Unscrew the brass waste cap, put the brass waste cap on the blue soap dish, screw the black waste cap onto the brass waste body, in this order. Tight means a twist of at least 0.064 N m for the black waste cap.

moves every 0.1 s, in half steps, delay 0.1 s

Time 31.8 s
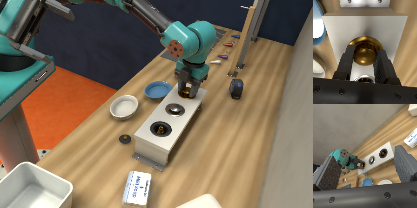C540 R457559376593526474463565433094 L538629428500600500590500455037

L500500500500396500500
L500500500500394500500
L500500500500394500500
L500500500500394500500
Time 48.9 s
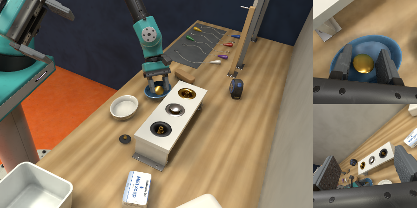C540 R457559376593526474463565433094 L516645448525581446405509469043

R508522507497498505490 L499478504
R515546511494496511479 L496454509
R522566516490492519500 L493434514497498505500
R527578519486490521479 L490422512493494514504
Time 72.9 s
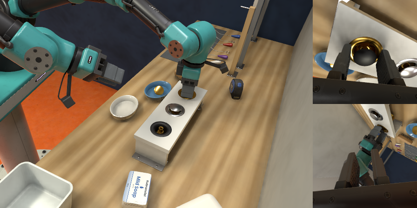C540 R485595393587547516453566559024 L538629428500600500499500400046

L500500500500396500500
L500500500500394500500
L500500500500394500500
L500500500500394500500
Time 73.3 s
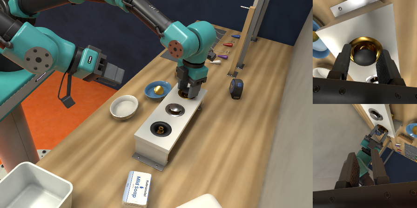C540 R485595393587547516453566559024 L538629428500600500570500429046

L500500500500396500500
L500500500500396500500
L500500500500394500500
L500500500500394500500
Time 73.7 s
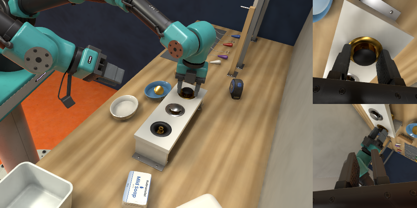C540 R485595393587547516453566559024 L538629428500600500600500500046

L500500500500394500500
L500500500500394500500
L500500500500396500500
L500500500498394500500
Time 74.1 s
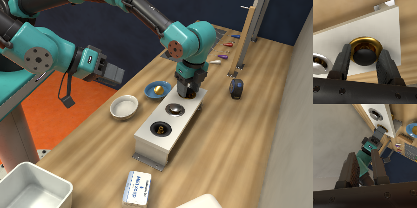C540 R485595393587547516453566559024 L538629428500600500570500571046

L500500500498394500500
L500500500500396500500
L500500500500394500500
L500500500500394500500
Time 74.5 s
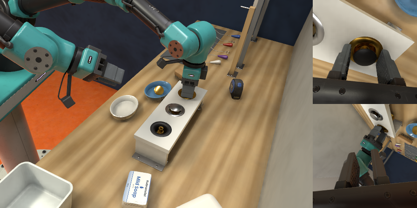C540 R485595393587547516453566559024 L538629428500600500499500600046

L500500500500394500500
L500500500500394500500
L500500500500396500500
L500500500500396500500
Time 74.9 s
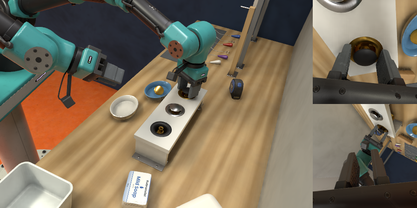C540 R485595393587547516453566559024 L538629428500600500427500569046

L500500500500394500500
L500500500500394500500
L500500500500394500500
L500500500500394500500
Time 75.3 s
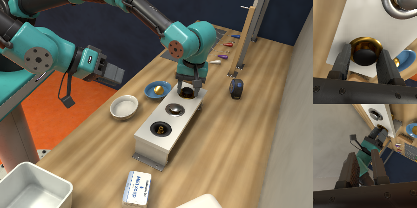C540 R485595393587547516453566559024 L538629428500600500400500496046

L500500500500404500500
L500500500500418500485
L500500500500460500500
L500500500500512498500
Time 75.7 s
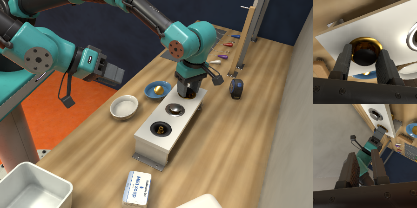C540 R485595393587547516453566559024 L538629428500600500417500444038

L500500500500558498500
L500500500500590500500
L500500500500602500494
L500500500500606500500
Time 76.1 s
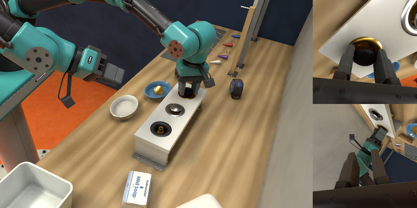C540 R485595393587547516453566559024 L538629428500600500400500499036

L500500500500606500500
L500500500500604500500
L500500500500606500500
L500500500500604500500
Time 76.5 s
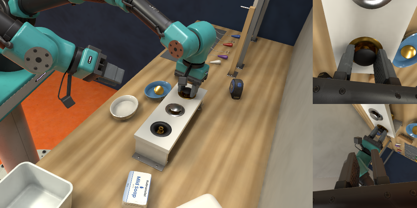C540 R485595393587547516453566559024 L538629428500600500429500570036

L500500500500606500500
L500500500500606500500
L500500500500606500500
L500500500500606500500
